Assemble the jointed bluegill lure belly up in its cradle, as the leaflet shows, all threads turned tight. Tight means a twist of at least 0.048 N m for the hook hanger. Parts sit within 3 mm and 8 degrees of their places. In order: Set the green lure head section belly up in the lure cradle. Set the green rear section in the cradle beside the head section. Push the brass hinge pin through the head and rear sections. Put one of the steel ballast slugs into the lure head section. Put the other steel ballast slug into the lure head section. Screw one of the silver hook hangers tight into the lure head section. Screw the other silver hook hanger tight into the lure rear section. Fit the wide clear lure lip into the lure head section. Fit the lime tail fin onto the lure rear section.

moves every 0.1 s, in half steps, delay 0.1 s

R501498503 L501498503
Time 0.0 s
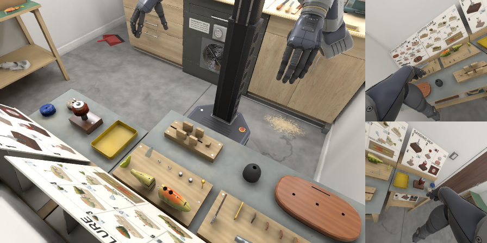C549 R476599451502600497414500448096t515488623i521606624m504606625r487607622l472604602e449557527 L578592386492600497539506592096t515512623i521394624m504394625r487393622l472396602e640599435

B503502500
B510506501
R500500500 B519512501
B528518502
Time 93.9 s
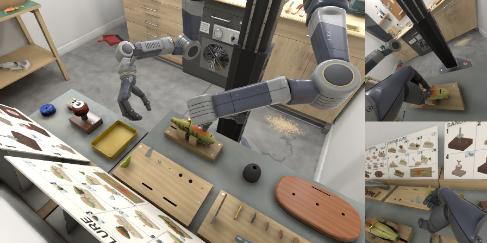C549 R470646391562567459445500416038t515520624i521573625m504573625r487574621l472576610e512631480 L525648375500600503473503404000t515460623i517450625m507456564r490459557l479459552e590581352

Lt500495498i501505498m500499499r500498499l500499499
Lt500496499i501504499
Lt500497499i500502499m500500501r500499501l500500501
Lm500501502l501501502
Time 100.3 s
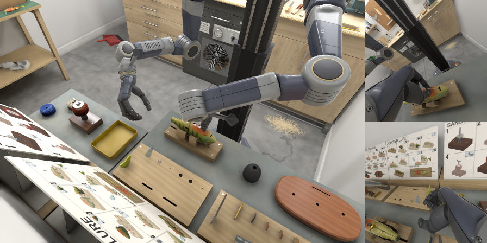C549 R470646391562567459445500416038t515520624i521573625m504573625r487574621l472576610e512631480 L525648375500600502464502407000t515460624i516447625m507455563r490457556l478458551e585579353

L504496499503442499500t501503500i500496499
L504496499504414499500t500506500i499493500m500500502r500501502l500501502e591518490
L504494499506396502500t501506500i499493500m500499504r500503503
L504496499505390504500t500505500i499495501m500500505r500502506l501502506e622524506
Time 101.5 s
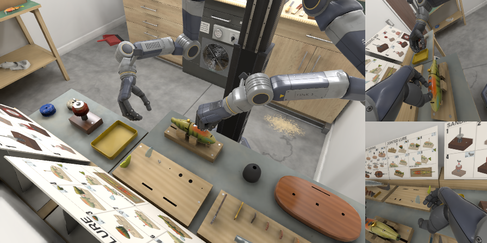C549 R470646391562567459445500416038t515520624i521573625m504573625r487574621l472576610e511631480 L526647375494600501599506490006t515468625i516438625m506457573r490460564l479462559e630587357

L500502500499422496500
L498502499499410496500
L498504499500396494500
L500504500502390494500e407586572
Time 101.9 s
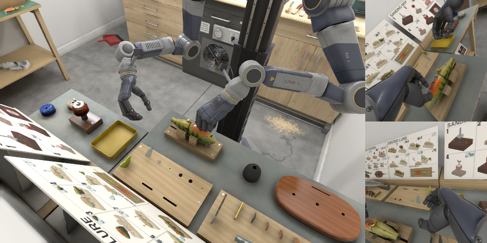C549 R470646391562567459445500416038t515520624i521573625m504573625r487574621l472576610e511631480 L525647375496600499586504551006t515468625i516438625m506457574r490460566l479461559e628607370

L504506501504394495500
L506504502502430494500
L505504504499472496500
hold
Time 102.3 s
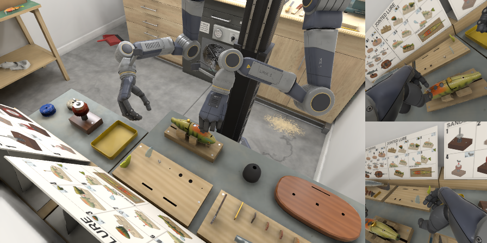C549 R470646391562567459445500416038t515520624i521573625m504573625r487574621l472576610e511631480 L525648375499600500540500592006t515468625i516438625m506457574r490460566l479461559e610621383

hold
L504500501501504498500t500495500i500503500
L502500501501506498500t500494500i500504500
L499500502500506500500t500494500i500505500
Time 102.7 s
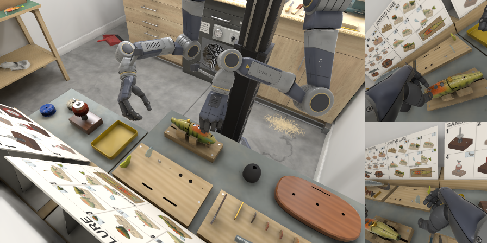C549 R470646391562567459445500416038t515520624i521573625m504573625r487574621l472576610e511631480 L526648375500600500542500591001t515465625i516440625m506457574r490460566l479461559e610621383

L501500503500510500500t500494499i501505500
L501498503500518500500t500494500i501505500e516490488
L502498501499530502500i501505500
L503498499497562503500t500498500i500504500e561468466
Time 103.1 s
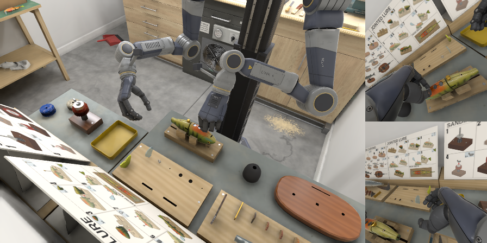C549 R470646391562567459445500416038t515520624i521573625m504573625r487574621l472576610e511631480 L525648375500600500551500586000t515460625i516445626m506457574r490460566l479461559e612620382

L502498501497594503500t500496498i500505498m500500499
L504500501496604505500t501492496i502509496m500500497r500500497l500500497e582416431
L505500504498602506500t501490496i502510496l501500497
L503498503500588506500t501490496i502509496m500500497
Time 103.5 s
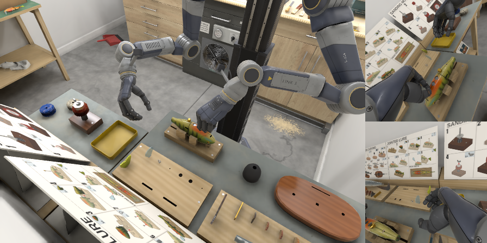C549 R470646391562567459445500416038t515520624i521573625m504573625r487574621l472576610e511631480 L526648375497600498593503536000t516458624i517447625m506457573r490460564l479461558e627608371

L501498503503572505500t500490496m500500497r500500497l501499498
L501498503501566503500i501510496m500500497l500500498
L499498502501564503500m500500497r500500497l500500498
L499498502501562503500t499491497m500500497r500500497l500500498e472462475
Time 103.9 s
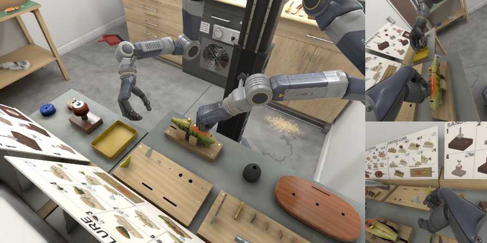C549 R470646391562567459445500416038t515520624i521573625m504573625r487574621l472576610e511631480 L526648374495600500598505481000t516457624i516447625m506457569r491460561l479460555e630586356

L500496500501562503500e472510496
L499496502501566503500t499492497i501507497m500500497r500499497l500499498e467540506
L499496504500580500500t499495499i501504499m500500497
L499498504498598499500t500494498i501505498m500499498r499499499
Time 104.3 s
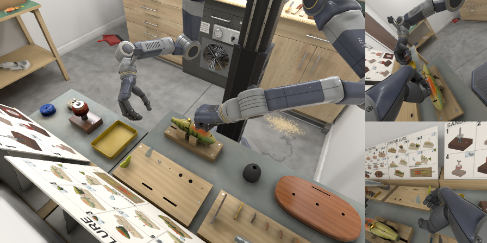C549 R470646391562567459445500416038t515520624i521573625m504573625r487574621l472576610e512631480 L526648374494600504578507437000t515458624i517448625m506457566r491459558l479460553e624585354

L497498503496610499500t499497499i500503499r499499500l500499500
L499500504496612499500t500496498i501505498m500499501e371474489
L501498504494614498500t500494498i501506498r500499500
L501498504492614500500t500493497i501507497m500500499l500500499e376458508
